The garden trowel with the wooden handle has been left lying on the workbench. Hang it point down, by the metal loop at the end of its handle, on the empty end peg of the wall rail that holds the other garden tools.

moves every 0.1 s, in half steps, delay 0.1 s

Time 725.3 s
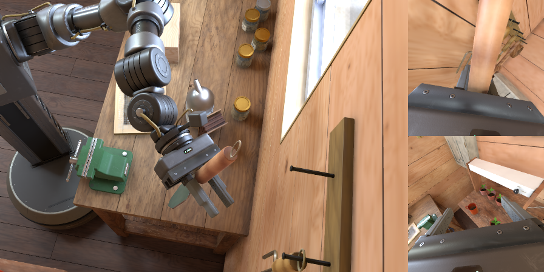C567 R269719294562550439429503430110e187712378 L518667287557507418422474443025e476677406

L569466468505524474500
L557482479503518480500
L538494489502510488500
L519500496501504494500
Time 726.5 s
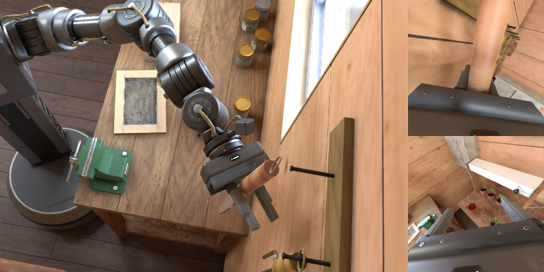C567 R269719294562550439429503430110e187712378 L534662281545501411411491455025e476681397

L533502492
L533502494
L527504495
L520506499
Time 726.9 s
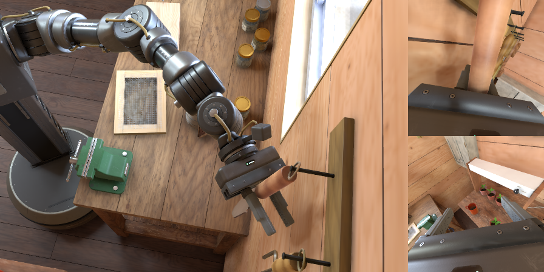C567 R269719294562550439429503430110e187712378 L541662279545501410411491456025e475683390

L510508499
L502506500
hold
hold
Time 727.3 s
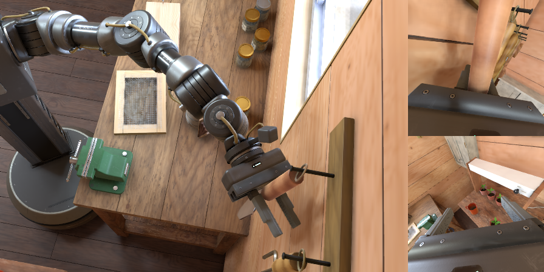C567 R269719294562550439429503430110e187712378 L543664279545501411411491455025e475685388

hold
hold
L500502500502502500511
hold
hold
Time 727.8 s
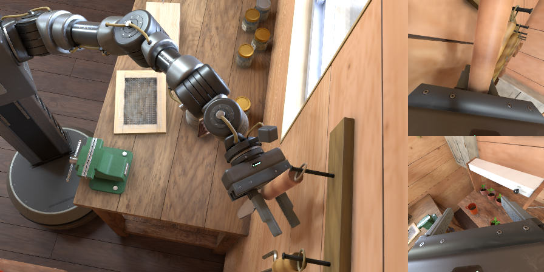C567 R269719294562550439429503430110e187712378 L543664279544501410411491456025e475685388

hold
hold
hold
L497500506500498500508
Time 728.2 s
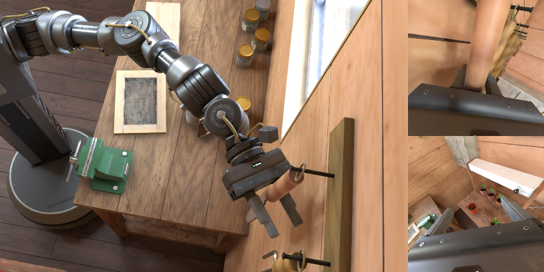C567 R269719294562550439429503430110e187712378 L543664279544502410411491456036e475685388

L492498515
L486498528500500500516
L480498544
L475500555500500500522
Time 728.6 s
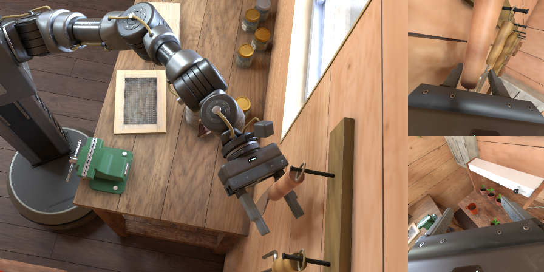C567 R269719294562550439429503430110e187712378 L541664282544502410411491456060e476684393

L469500567
L465498572
L462498574
L465498568
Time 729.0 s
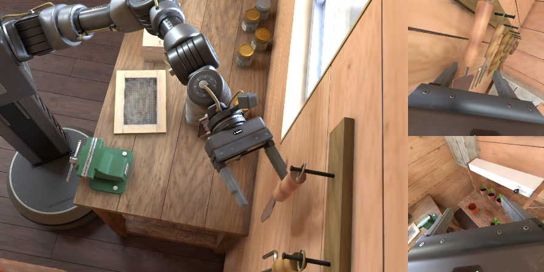C567 R269719294562550439429503430110e187712378 L535664296545501411411491455080e481684410

L470500561
L476500547
L482500534
L489500521
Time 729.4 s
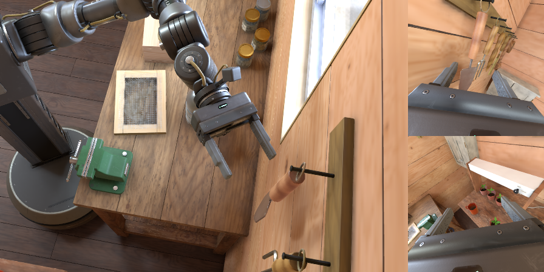C567 R269719294562550439429503430110e187712378 L529664307545501411411491455080e484687424

hold
hold
hold
hold
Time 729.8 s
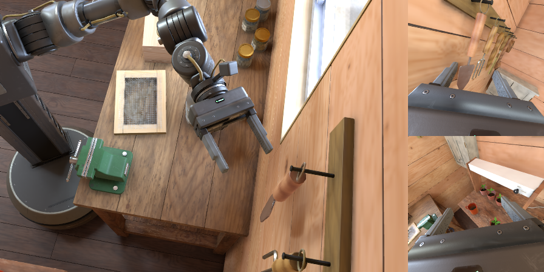C567 R269719294562550439429503430110e187712378 L528664309545501411411491455080e484688427

hold
hold
hold
hold
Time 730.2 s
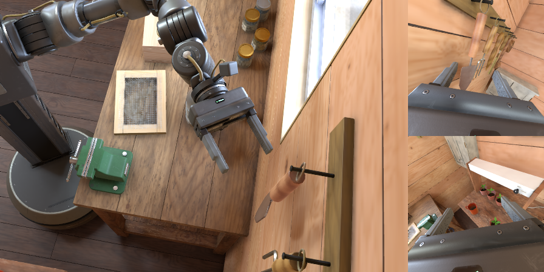C567 R269719294562550439429503430110e187712378 L528664309545502410411491456080e484688427

hold
hold
hold
hold
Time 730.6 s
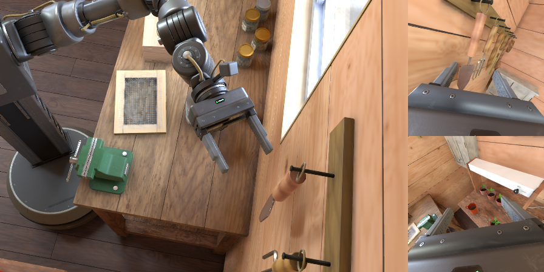C567 R269719294562550439429503430110e187712378 L528664309545502410411491456080e484688427

hold
hold
hold
hold
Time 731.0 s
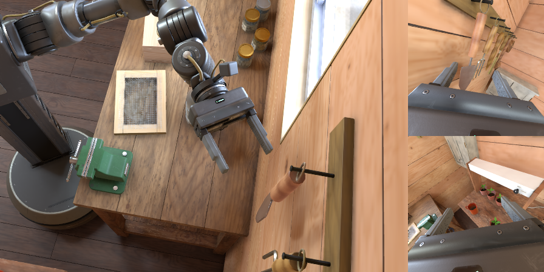C567 R269719294562550439429503430110e187712378 L528664309545502410411491456080e484688427

hold
hold
hold
hold
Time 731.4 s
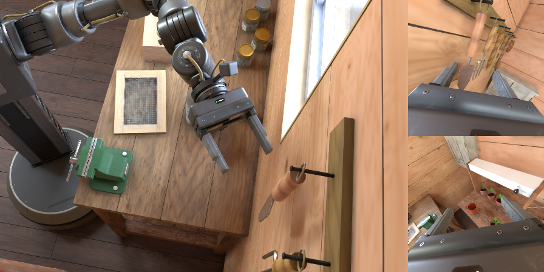C567 R269719294562550439429503430110e187712378 L528664309545502410411491456080e484688427

hold
hold
hold
hold
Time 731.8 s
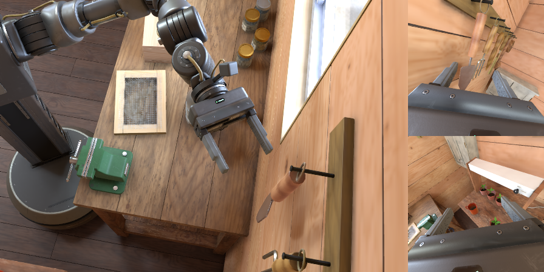C567 R269719294562550439429503430110e187712378 L528664309545502410411491456080e484688427

hold
hold
hold
hold
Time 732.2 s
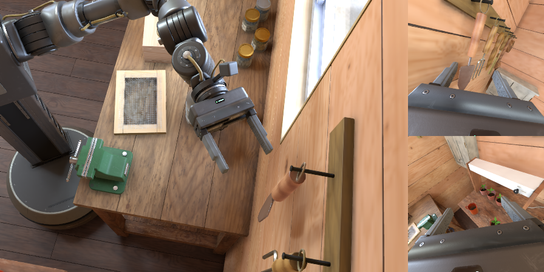C567 R269719294562550439429503430110e187712378 L528664309545502410411491456080e484688427

hold
hold
hold
hold
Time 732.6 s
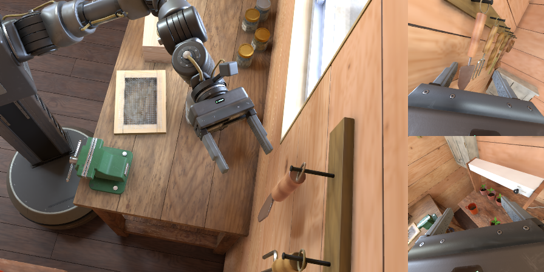C567 R269719294562550439429503430110e187712378 L528664309545502410411491456080e484688427

done
